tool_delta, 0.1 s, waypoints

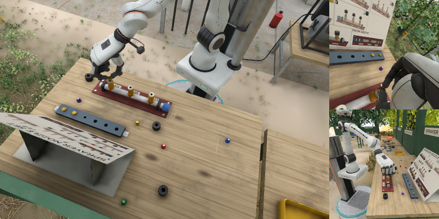R -186 665 592, -1 100 0, -93 -1 -37, 1, tips 25 49 155, 26 81 157, 9 62 97, -14 58 87, -30 57 79. Camera 767, 8 83 55, 100 -9 0

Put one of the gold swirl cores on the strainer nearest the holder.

R500499503500500500499t501504499i500497499m500500500r500500500l501500500
